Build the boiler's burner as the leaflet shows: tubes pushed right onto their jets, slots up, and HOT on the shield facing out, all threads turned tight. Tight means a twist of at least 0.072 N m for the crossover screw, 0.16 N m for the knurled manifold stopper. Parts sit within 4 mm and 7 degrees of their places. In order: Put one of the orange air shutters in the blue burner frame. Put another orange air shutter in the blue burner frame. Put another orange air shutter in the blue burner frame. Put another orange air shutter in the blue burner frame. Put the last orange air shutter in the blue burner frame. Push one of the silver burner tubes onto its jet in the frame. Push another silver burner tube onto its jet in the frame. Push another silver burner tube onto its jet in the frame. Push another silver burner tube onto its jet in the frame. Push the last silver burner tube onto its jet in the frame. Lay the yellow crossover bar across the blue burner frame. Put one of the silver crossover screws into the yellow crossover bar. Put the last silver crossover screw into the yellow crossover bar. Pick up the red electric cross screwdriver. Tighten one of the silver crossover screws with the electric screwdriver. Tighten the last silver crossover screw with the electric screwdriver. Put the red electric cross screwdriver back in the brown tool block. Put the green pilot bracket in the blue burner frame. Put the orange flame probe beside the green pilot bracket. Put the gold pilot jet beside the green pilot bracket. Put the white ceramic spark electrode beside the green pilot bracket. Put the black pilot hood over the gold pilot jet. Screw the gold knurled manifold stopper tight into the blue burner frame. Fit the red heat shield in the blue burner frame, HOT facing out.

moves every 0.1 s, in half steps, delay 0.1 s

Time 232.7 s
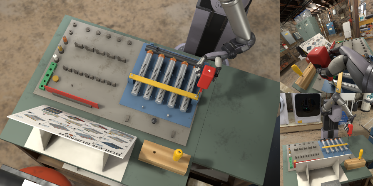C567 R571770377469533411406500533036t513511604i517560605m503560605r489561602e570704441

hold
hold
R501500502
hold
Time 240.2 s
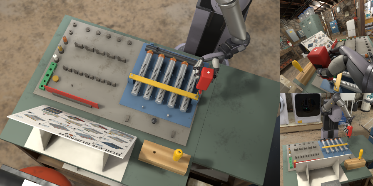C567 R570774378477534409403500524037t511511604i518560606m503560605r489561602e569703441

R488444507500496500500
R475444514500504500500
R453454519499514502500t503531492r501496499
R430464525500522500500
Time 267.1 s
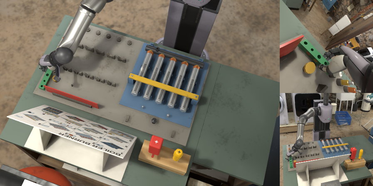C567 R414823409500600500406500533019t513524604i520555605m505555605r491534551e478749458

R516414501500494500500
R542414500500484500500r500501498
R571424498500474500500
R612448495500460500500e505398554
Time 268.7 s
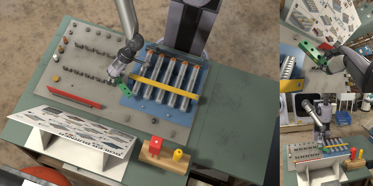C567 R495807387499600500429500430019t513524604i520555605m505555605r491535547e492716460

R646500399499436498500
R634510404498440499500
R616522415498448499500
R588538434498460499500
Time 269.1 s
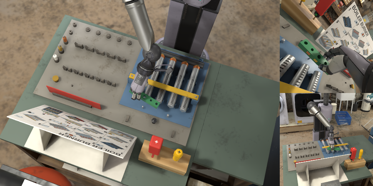C567 R516808371500600500456500410019t513524604i520555605m505555605r491535547e501720449

R560548453498472499500
R533550474
R515542490
R505526497
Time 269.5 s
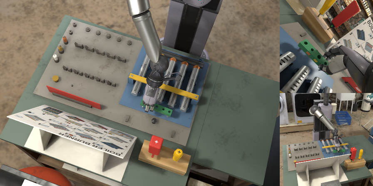C567 R524816365500600500467500406019t513524604i520555605m505555605r491535547e505727442

hold
hold
hold
hold
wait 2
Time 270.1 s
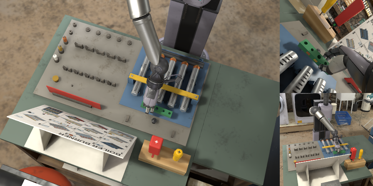C567 R524818365500600500467500406019t513524604i520555605m505555605r491535547e505728442

R499498502
hold
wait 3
R499500502499500498500
R499502502498498493500
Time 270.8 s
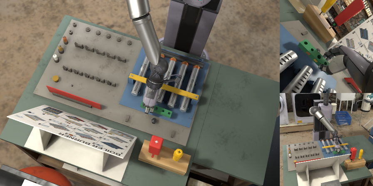C567 R524818365500600500467500406019t513524604i520555605m505555605r491535547e505728442

R497506503498498491500
R497506503498498491500
R497504503497498495500
hold
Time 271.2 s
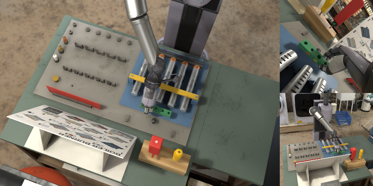C567 R523819365504600499468500405019t513524604i520555605m505555605r491535547e503729443

R501500502
hold
hold
hold
R504498501
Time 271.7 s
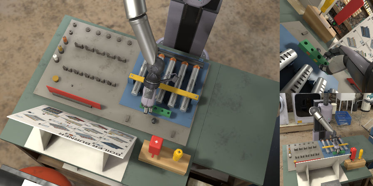C567 R523819365505600498468499405019t513524604i520555605m505555605r491535547e502729443

R504500501499498498500
R506502502
R504506501
R504506501
R502506501
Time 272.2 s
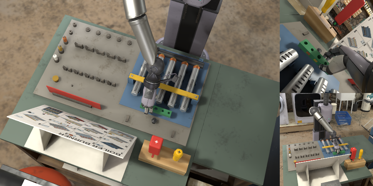C567 R523821365506600498469499405019t513524604i520555605m505555605r491535547e502730442

hold
hold
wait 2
R502502501
R502506501
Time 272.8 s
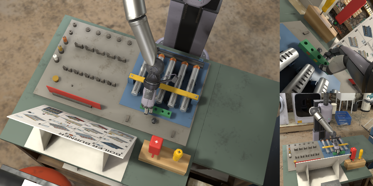C567 R523821365506600497469499405019t513524604i520555605m505555605r491535547e502731442

R501516502
R501522502
R501522502
R502518501
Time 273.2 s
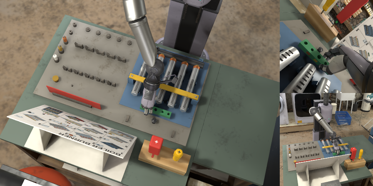C567 R523824365506600498469499405019t513524604i520555605m505555605r491535547e502733441

hold
R502504501
hold
hold
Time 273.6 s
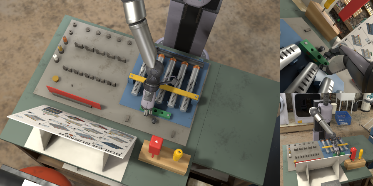C567 R523826365506600497469499405019t513524604i520555605m505555605r491535547e502734441

Rt501512496i499493498m500495498
Rt500501500i500500501m500499500
Rt500499500i500502500m500501500
Rt500498500i500503500m500503500
Rt500497500i500503499m500503500
hold
Rr500500501
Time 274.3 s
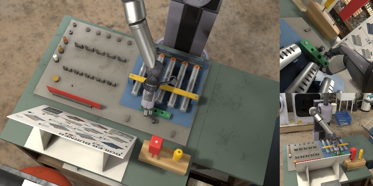C567 R523826365506600497469499405026t513521604i520559605m505558605r491535547e502734441

Rm500501500r500499504
Rt500499500r500498505
Ri500501500m500501500r500498505
Rr500500505
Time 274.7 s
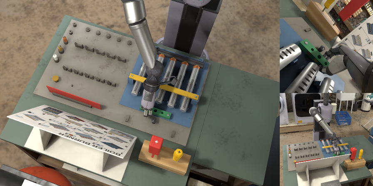C567 R523826365506600497469499405028t513519604i520560605m505560605r491533552e502734441

hold
hold
R501490502t500499500m500501500
R501480502
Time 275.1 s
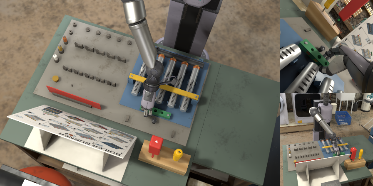C567 R523826365506600497469499405029t513519604i520560605m505560605r491534555e502734441

R501458502
R499440502
R491424510498500501500
R476422524495502503500
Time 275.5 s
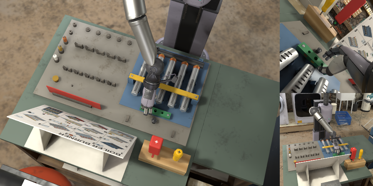C567 R523818366506600497469499405030t513518604i520560605m505561605r491534555e502728443

R451432548488504507500e449452562
R425450572481506509500e422466581
R400470594474506509500e392490604
R383486608472506511500e378514625
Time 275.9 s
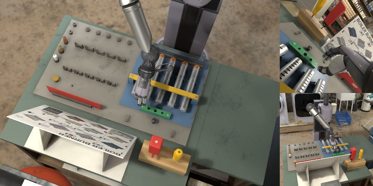C567 R512809375501599488467489406030t513518604i520560605m505561605r491534555e492722455

R375494615472508511500
R372498619474508509500
R372498619479508506500
R372500617484508506500e428558681
